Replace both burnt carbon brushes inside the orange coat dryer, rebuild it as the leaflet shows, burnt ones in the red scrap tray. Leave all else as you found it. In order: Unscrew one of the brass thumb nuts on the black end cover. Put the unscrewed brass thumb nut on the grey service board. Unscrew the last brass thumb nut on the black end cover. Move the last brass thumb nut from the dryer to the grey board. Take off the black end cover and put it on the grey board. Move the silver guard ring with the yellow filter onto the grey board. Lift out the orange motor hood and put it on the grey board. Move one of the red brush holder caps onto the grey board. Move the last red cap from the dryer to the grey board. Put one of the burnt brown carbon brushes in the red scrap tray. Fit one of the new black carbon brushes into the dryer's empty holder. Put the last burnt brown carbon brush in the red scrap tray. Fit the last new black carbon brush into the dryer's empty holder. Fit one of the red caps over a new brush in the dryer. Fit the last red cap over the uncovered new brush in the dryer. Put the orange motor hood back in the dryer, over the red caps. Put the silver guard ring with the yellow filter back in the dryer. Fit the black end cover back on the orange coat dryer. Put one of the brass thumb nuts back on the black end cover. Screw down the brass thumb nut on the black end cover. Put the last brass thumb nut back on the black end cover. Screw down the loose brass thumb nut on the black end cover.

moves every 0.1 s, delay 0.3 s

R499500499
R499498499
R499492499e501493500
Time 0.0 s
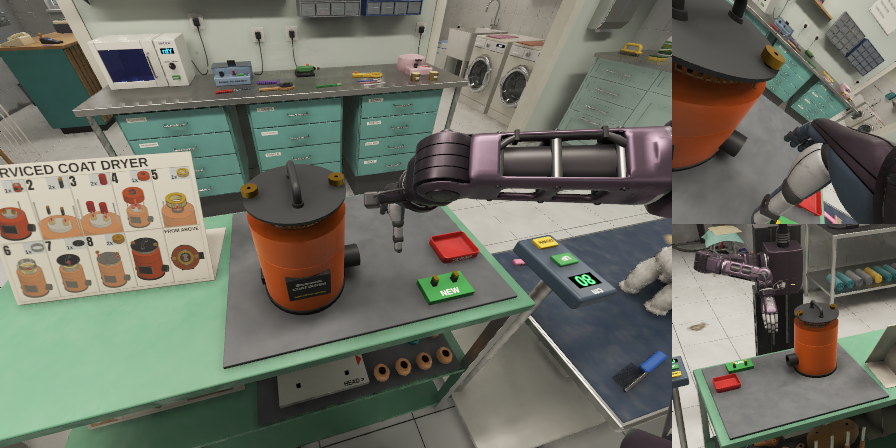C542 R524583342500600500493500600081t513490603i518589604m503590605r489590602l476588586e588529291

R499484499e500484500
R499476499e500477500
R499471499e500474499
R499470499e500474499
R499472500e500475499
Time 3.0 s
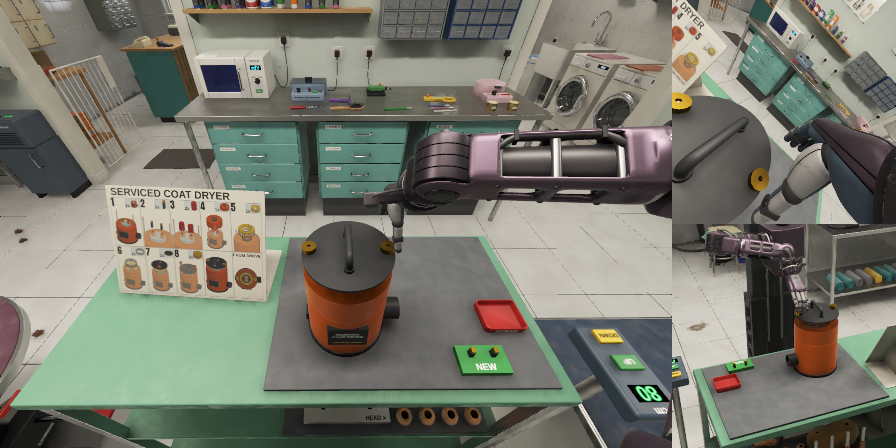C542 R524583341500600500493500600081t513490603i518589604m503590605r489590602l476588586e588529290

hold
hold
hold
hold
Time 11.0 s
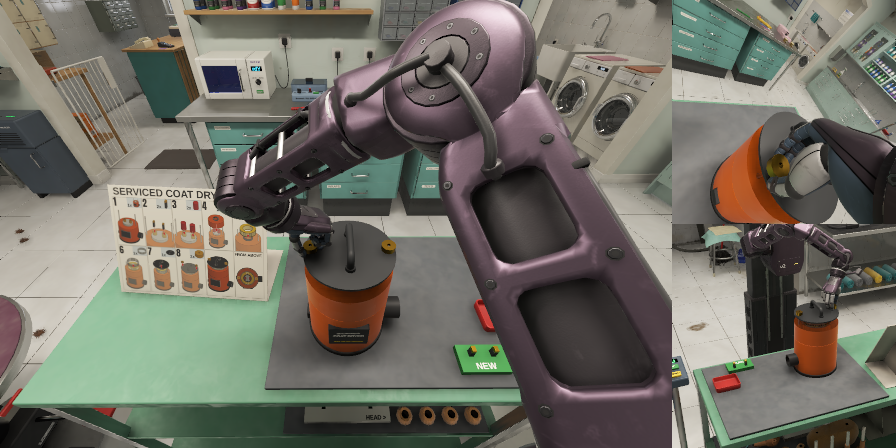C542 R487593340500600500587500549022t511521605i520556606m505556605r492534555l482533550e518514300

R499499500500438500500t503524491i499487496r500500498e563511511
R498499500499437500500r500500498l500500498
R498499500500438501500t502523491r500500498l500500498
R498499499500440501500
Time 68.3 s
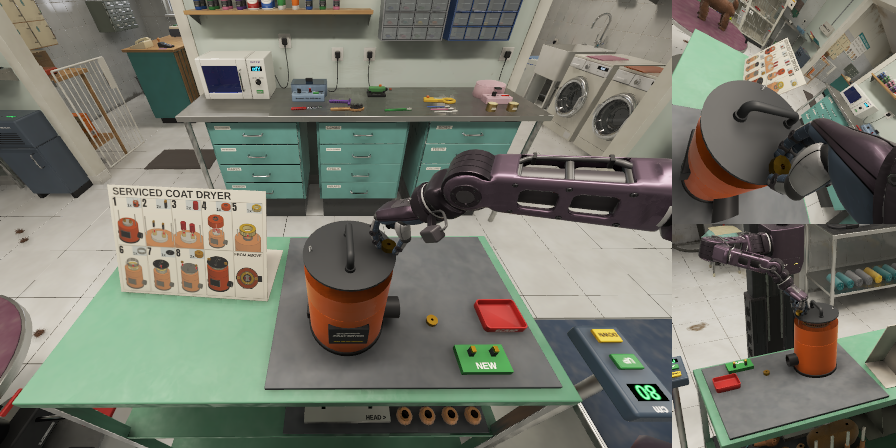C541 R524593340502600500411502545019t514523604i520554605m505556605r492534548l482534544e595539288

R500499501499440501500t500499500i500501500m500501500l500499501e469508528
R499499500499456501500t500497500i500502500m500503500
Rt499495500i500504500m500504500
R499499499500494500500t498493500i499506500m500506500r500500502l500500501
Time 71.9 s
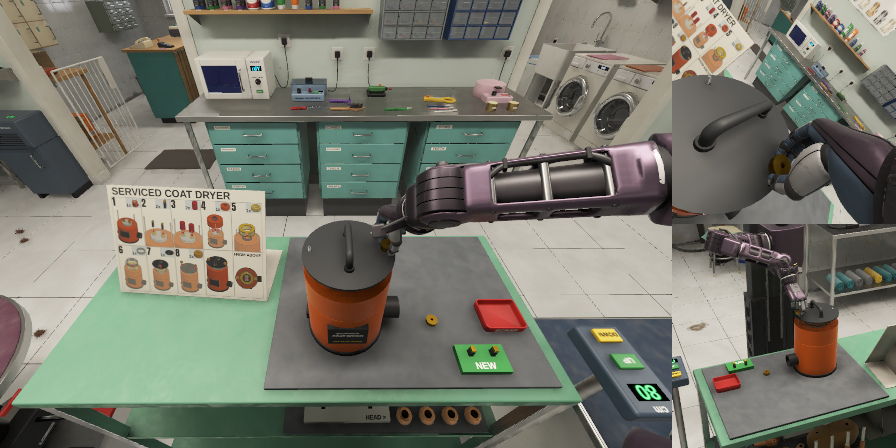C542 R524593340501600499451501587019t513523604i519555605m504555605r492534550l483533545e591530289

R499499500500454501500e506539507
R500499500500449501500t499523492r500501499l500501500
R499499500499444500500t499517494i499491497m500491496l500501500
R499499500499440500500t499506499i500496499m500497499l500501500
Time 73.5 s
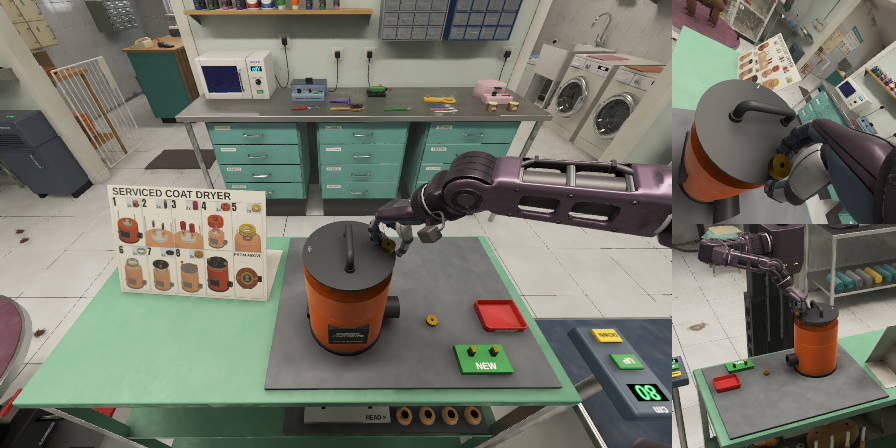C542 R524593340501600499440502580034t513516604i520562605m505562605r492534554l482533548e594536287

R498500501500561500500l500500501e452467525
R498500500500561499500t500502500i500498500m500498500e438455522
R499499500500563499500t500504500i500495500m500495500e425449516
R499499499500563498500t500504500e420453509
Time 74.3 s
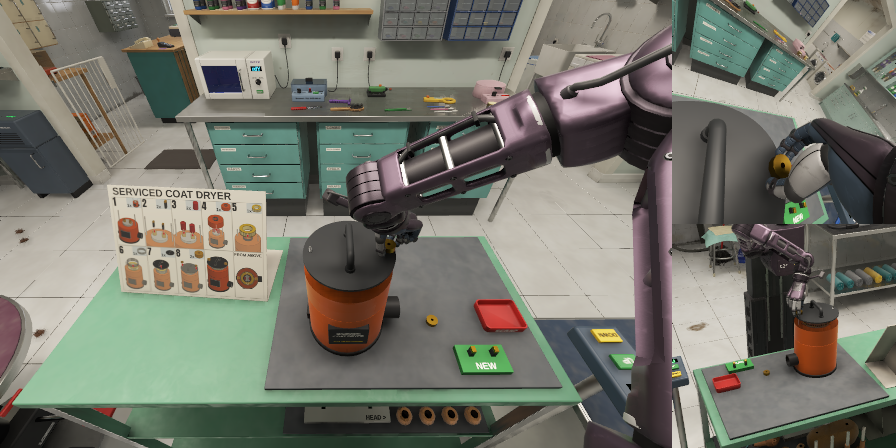C542 R525593340500600499581501559025t513520604i520557605m505558605r492534555l482533549e555511299

R499500499t502520494i499491497m500492496r500500497l501500498
R499499498500501500500t503524491i498488496m499489495
Rt503522492i499490497m500491496
Rt503523491i498489496m500491496r500500498l501500498
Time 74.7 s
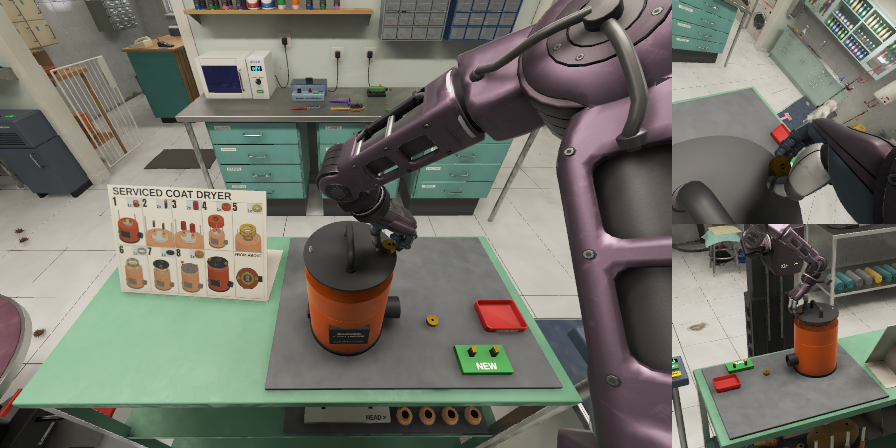C542 R525593340500600500598500521021t512522604i520555605m505556605r492534554l482533549e544510300

R500499499500493500500r500500498
R500499499500472500500r500500498l500500498e511491491
R500498499500451500500r500500498l500500498
R500498499500441500500e546497488
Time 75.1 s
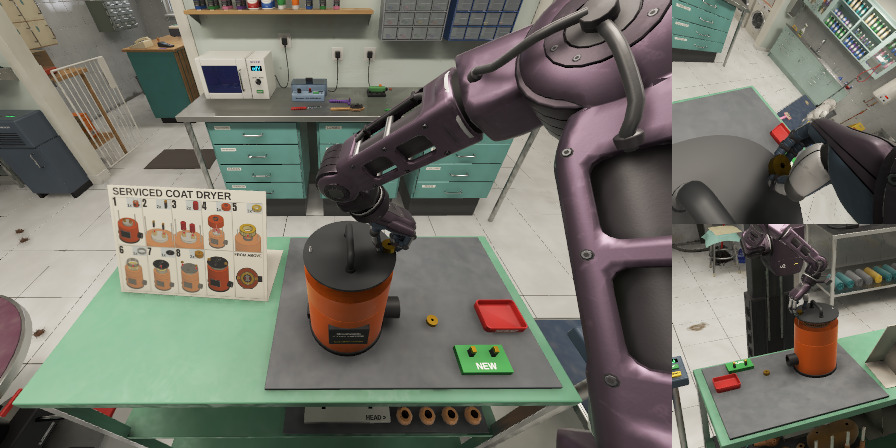C542 R525593340500600500597500523020t512523604i520555605m505555604r492534552l483533546e544510300

R499499499499438500500r500500498l500501498e568516493
R499499499500437501500e583536493
R499499499500438501500t501522492r500501498e584550489
R499499499501439501500e576557484
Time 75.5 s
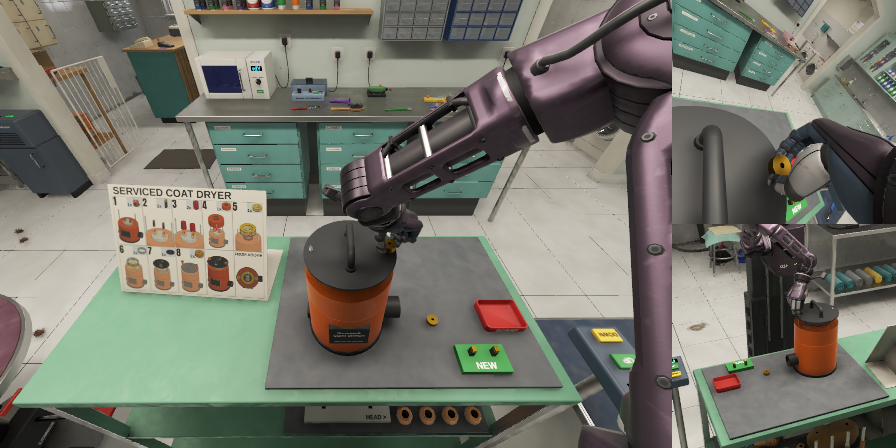C541 R525593340501600499558501582020t513523604i519556605m505555604r492533549l482533544e560509296

R499499499501440500500
R499499499500444500500
R499499499500449500500
R499499499500452501500e517521491
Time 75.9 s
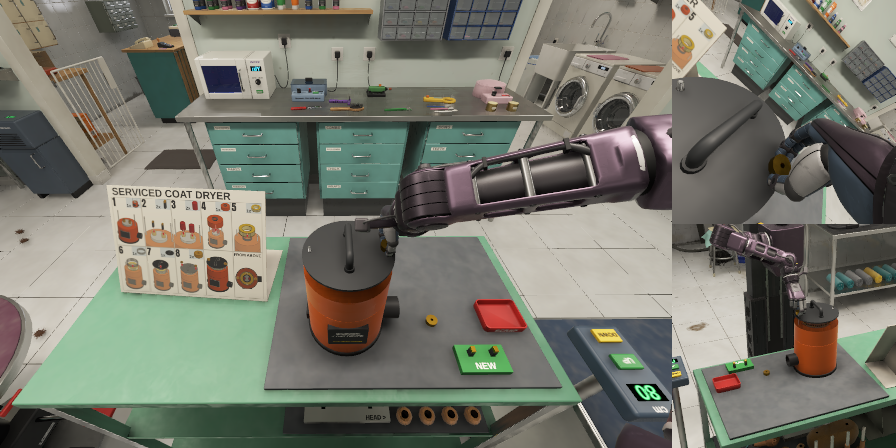C542 R524593340501600499470501595019t513523604i519556605m505555604r492534548l482534543e587527291

R499499500500454501500e513532499
R499499500500454501500e508541506
R499499500500449501500e499540513
R499499499499443501500t500517494i499490497m500493497r500501500l500501500
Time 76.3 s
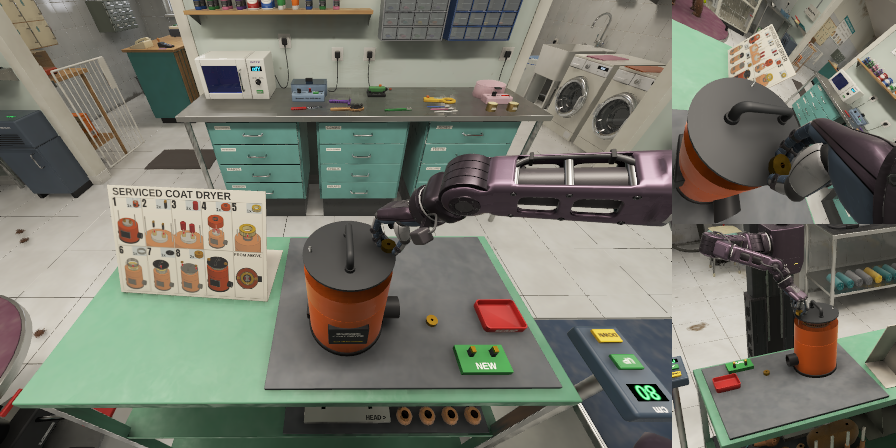C542 R524593340501600500419501558020t513523604i519556605m505555604r492534548l482534543e594535287

R499499499499438500500t500507498i500496499m500497499
R499499499500443501500t500499500i500501500m500501500r500499500l500499500e470506528
R499499499500479501500t500497500i500503500m500502500r500499500l500499500
R499499499500523500500t499495500i499504500m500504500
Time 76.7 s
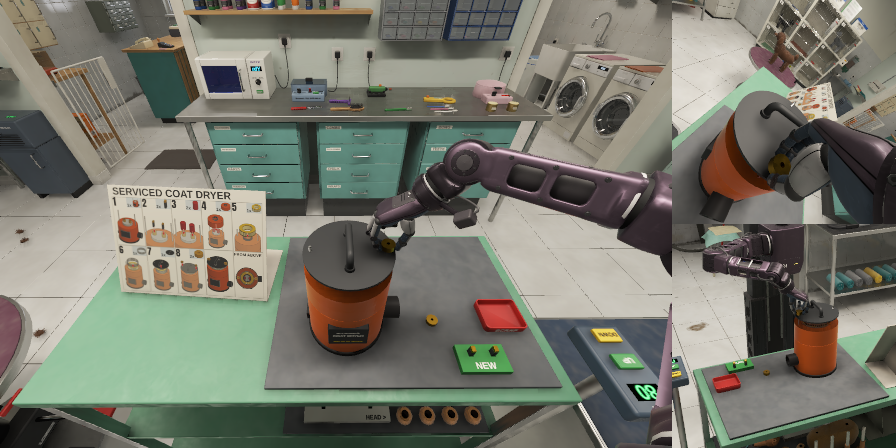C542 R524593340501600501401501486021t513523604i520557605m505556604r492535548l482535543e591547294

R500499497500551499500t499494500i500505500m500505500r500500502l501499502
R500499497500557500500i500503501m500504501r500501504l501499504
R498499498500555500500r500500504e515481480
R496499499500552500500t500499501
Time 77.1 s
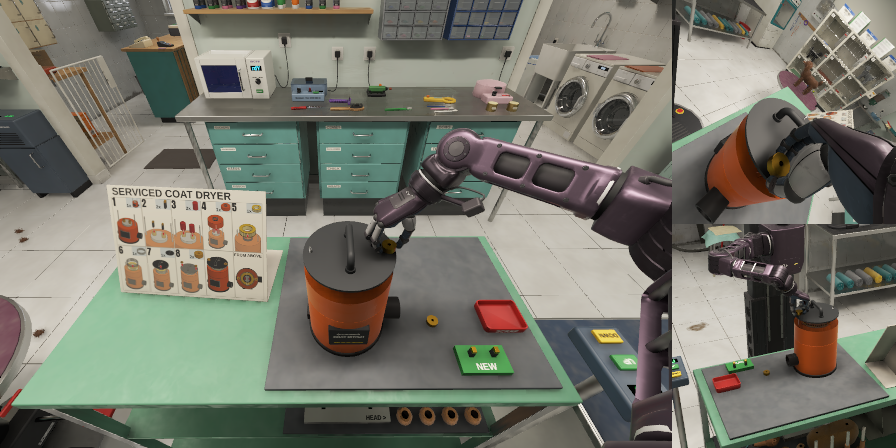C542 R525593340501600500400501505029t513518604i519561605m505560604r492534548l482533544e592546293

R497499499500551500500m500501500r500500502l500500501
R498499499500551501500l500500501e498496501
R499499500501553501500r500500502l500500501
R499499500501557500500l500500502
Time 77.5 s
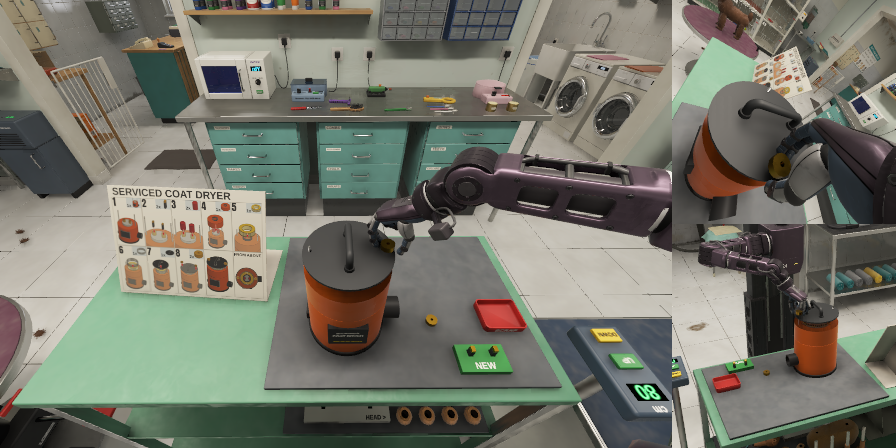C542 R524593340502600499428502570034t513516605i520562606m505562605r492534552l482533547e595539287

R498499500501559500500r500500502e464474524
R497500500500562500500e449456525
R498499500500563499500t500506499i500493499m500496500l500500501e435445522
R499499500500562498500m500495500e427447515
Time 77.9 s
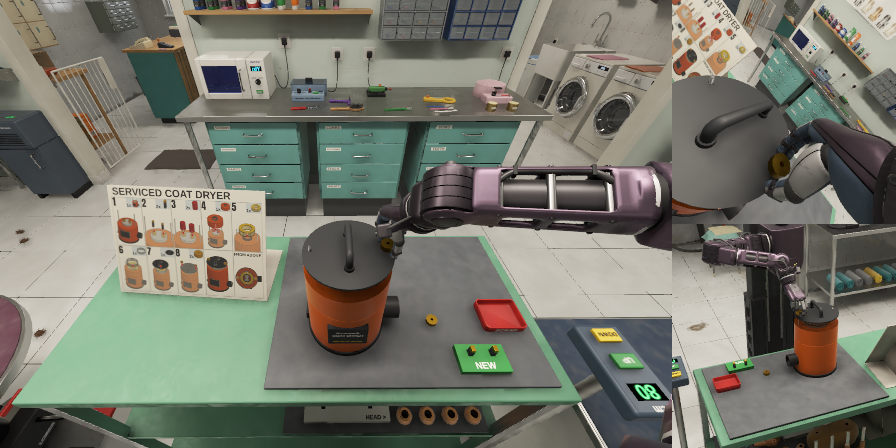C542 R524593340500600499494501600034t513516605i520562606m505563605r492534554l482532549e588535293

R500499500500563498500t500505500i500494500e422452508
R501499499500564498500t500503500i500501500m500495500e421462503
R500498499500559499500t500502500i500499500m500499500e435478502
R499497500500521499500t501512497i499494498m500495498r500500498l500501499e467485496
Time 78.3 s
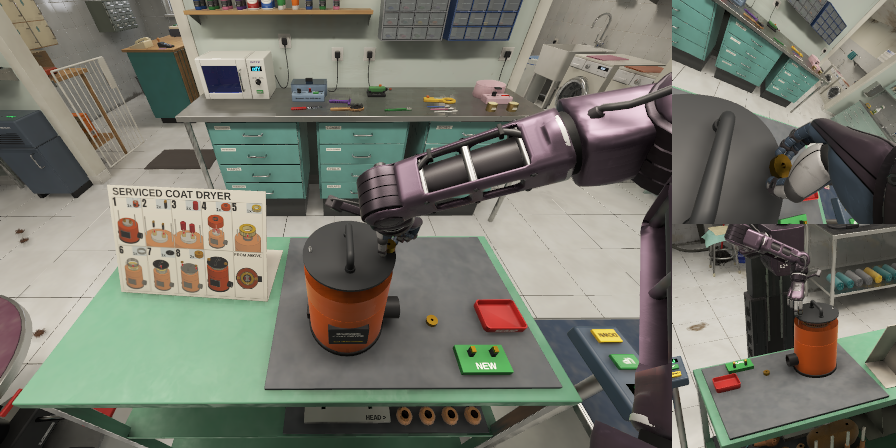C542 R524593340499600499577501564024t512520604i520556606m505558605r492534555l482532550e562516300

R499498500500476500500t502521493i499488497m500491496l501500498
R500499498500447500500t503524491i498487496m499488495r500500497l501500498
R500499497500439500500t503525491i499489497m499487496l501500498e554505489
R500499498499438500500r500500498l500500498e573525491
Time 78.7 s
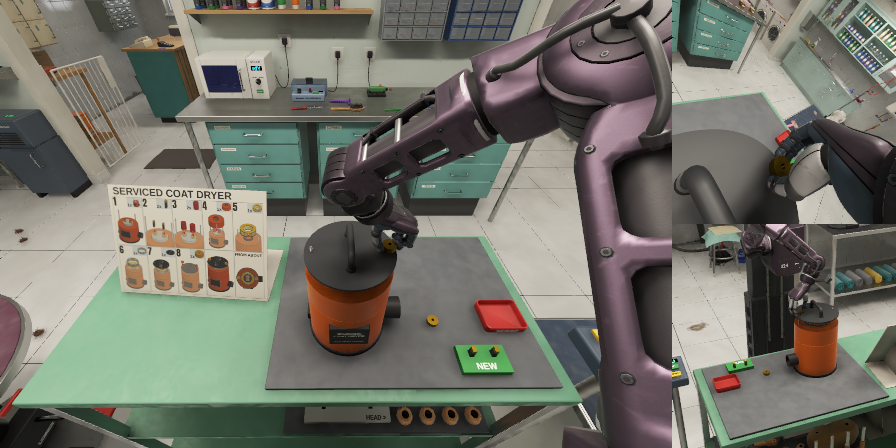C542 R525593340500600500589500546020t512523604i520554605m505556604r492534554l482533549e549508298

R499499498500437500500t499524491i499488496r499500498l500500498e584545490
R500499499500437501500i498488496m500488495r499500498l500500498e582557485
R500499499500438501500t498522492i498489496m500489495r500500498e569556480
R501499499501441500500t498520493i498490497m500490496r500501498l500501498e548544480
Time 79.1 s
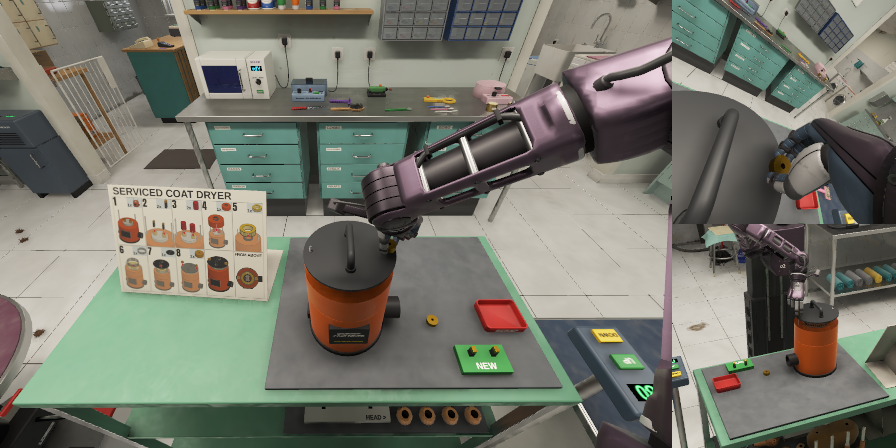C542 R524593340500600499517501599018t515524604i521554605m504555605r492534551l482533546e573515295

R501499499501446500500t497518493i498491497m501491496r500501498
R501499499500450500500t497517494r500501498l500501498
R500499500500452501500i499492497e511523497
R500499501500452501500t498520493i499490497m499489496r500501499l500501499e507533504
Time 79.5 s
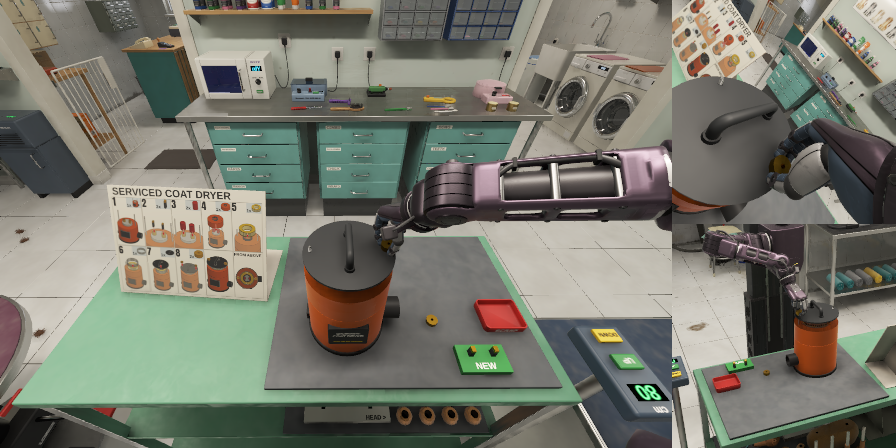C542 R524593340501600499450501587018t515524604i520554605m505555605r492535549l482534544e592532288

R501499501500449501500t499523491i498489496m499488495e499537512
R500499501500444501500t499521493i498490497m499489496
R500499501500440501500t499509497i499495498m500495498
R499499501500439501500t500499500i501500500m501500500r500499500
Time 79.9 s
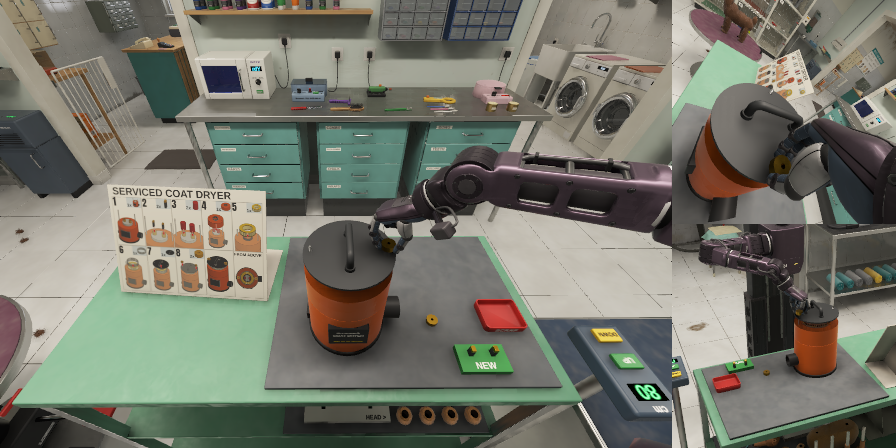C541 R524592340502600500408502539018t514524604i520554605m505556605r492536547l482535543e595542289

R499499501499454501500t500497500i500502500m501502500l500499500e472504524
R498499500499476501500t499495500i500504500m501504500
R499499499t498494500i499506500m500507500r500500502l501499502
Rt498494500i499506500m500505500r500499505l501499504
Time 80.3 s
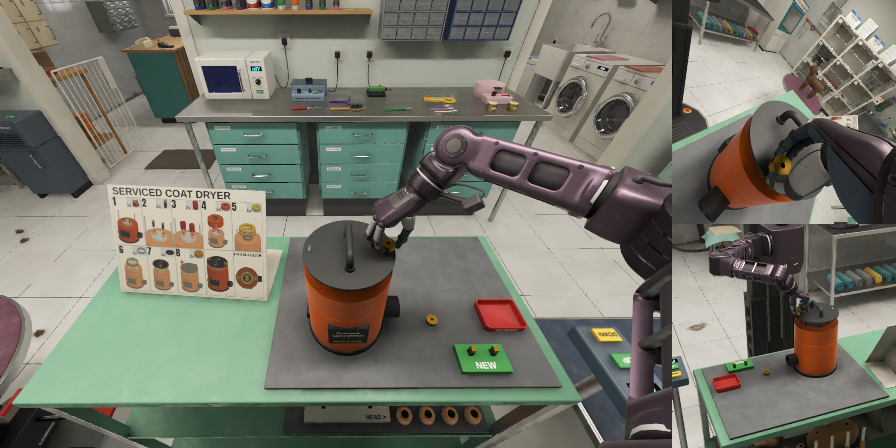C542 R524593340500600501406501466022t515522604i521556605m505557605r492535547l482535543e585548299

Rt499497500i500504500
Ri500501500
R499499499500501500500r500500502l500500501
R499499499500517500500l500500501
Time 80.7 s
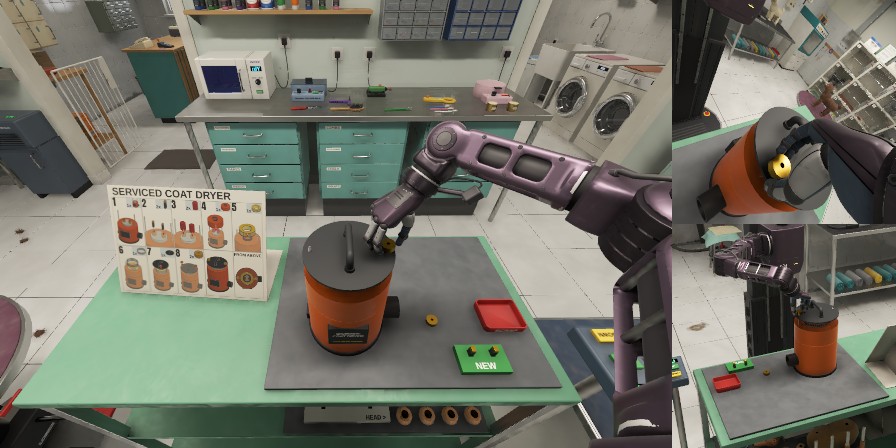C542 R524593340500600500408500460035t513516604i520563605m506563605r492534552l482533546e584548300

R499500499500539499500r500500502l500500501
R500500498501555499500l500500501e530489472
R500499498501559500500r500500502l500500501
R499498498501556501500l500500501e517477477
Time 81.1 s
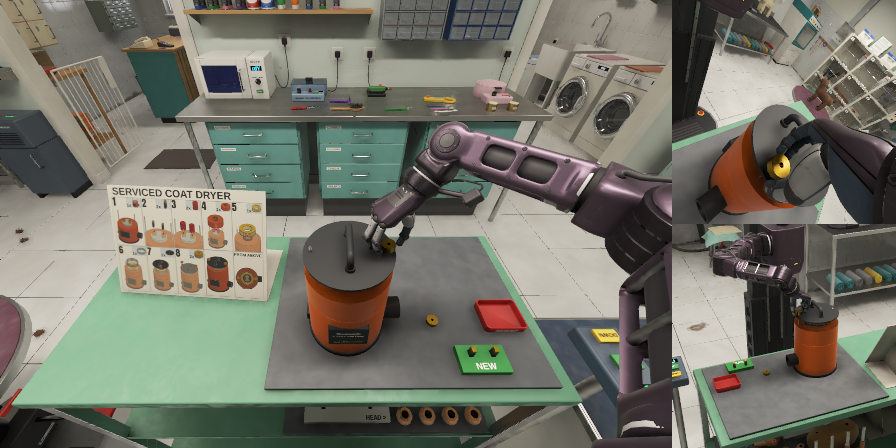C542 R524593340502600500400502492035t513516604i520562605m506563605r492534554l482533548e588547296

R497498499501552501500l500500501
R497499499500549501500l500500501
R498500499500550501500e499496500
R499499499500552501500
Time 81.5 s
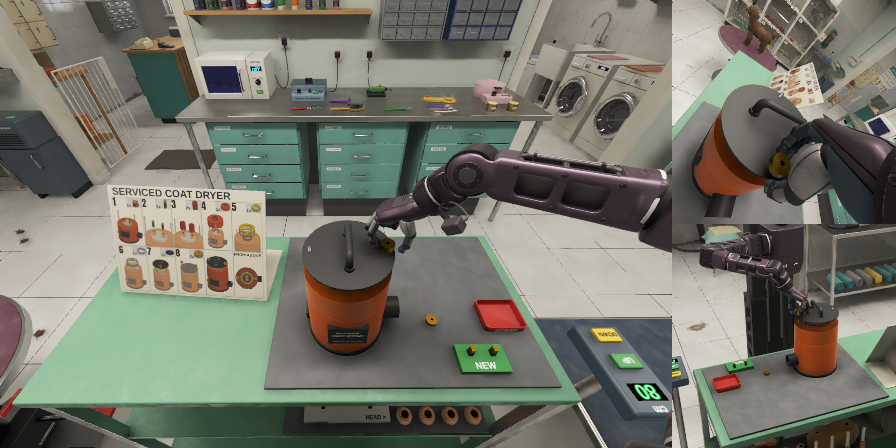C541 R524593340502600500416502555034t513516604i520562605m506563605r492534555l482533549e595539288

R499499500501556500500
R498499500501560500500e466479524
R497500500501562500500e451462526
R498499500500563499500t500502500i500498500m500498500e437448522
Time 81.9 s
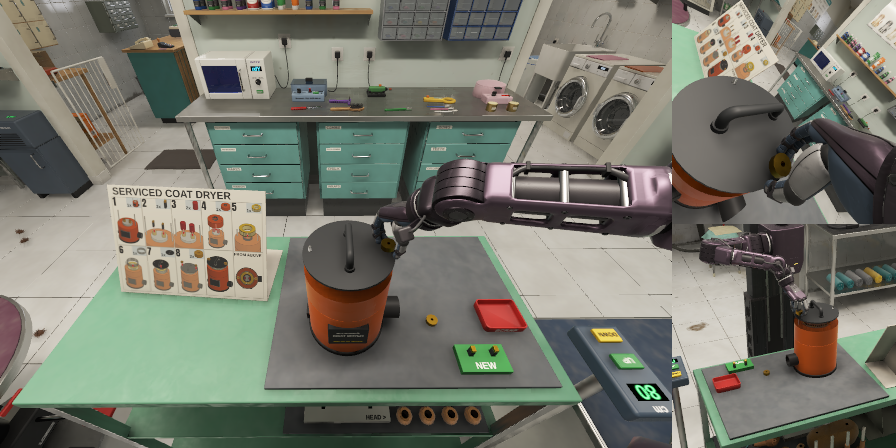C541 R524593340500600499480501598034t513516604i520562605m506563605r492534555l482533550e592537290

R499499500500563498500t500504500i500496500m500495500e427446516
R500498500500563498500i500496500e422451509
R500498499500562498500t499504500i500496500m500495500e422461503
R500498499500561499500t499503500i500496500m500495500e431477502
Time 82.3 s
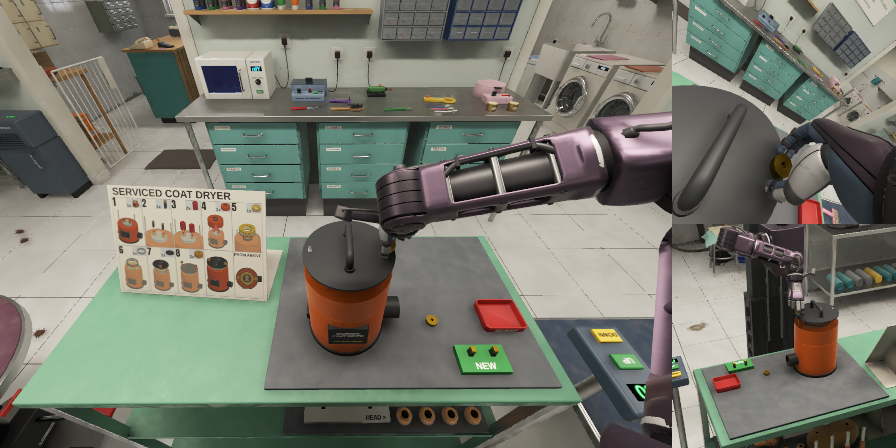C542 R524593340499600499551501586031t513517604i520560605m506561605r492534555l482533550e570520299

R499498499500530500500t500503500i500496500
R499498500500485500500i500499500m500499500e500490493
R500499499500451500500t502513497i499495498m499494497r500500498l501500499e530493488
R500499498500440500500t502522493i498491497m499490495l501500498e550503489
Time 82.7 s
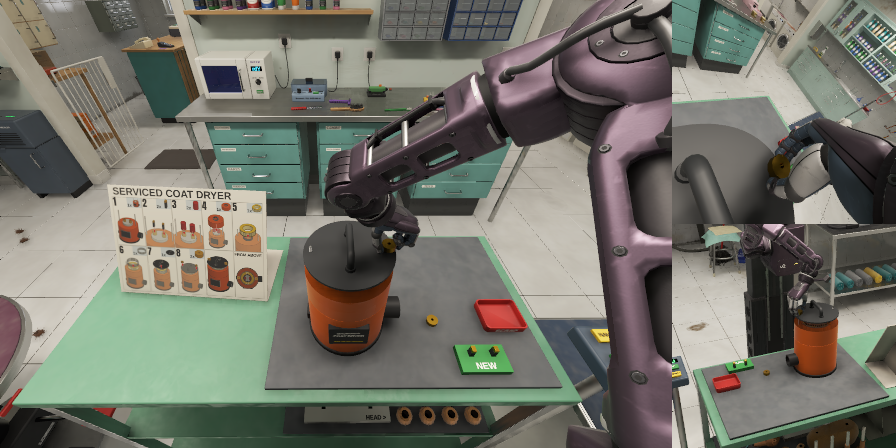C542 R525593340500600500593500536023t512520604i520556605m506556606r492534555l482533550e548510300

R499500498499437500500t501525491i498490497m499490495r500500497e571523491
R499499499500437500500t500525491i499487496m500488495l500500498e582541490
R499499499500438501500r500500498l500500498e581556486
R499499499500438501500t499524492r500500498e571558481
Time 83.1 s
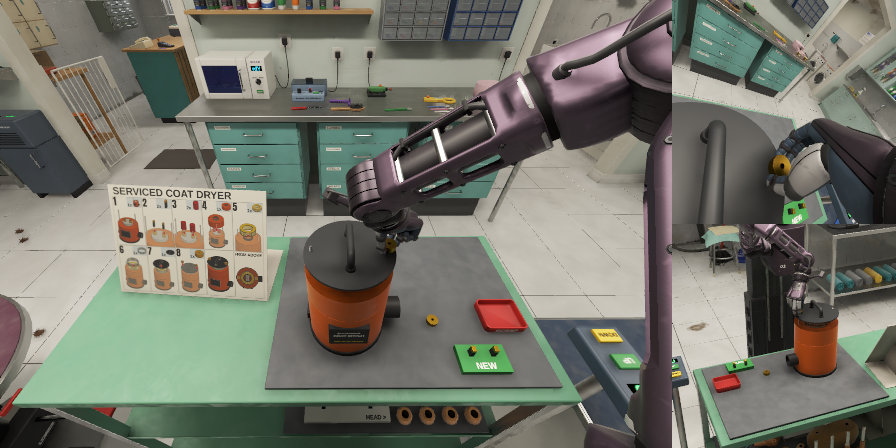C541 R525593340500600499550501587020t514523604i519555605m504555604r492534553l483533548e564511296

R500499499501441500500t500524491r500500498l500500498
R500499499501445500500
R500499499500449500500r500500498l500501498
R500499500500452501500
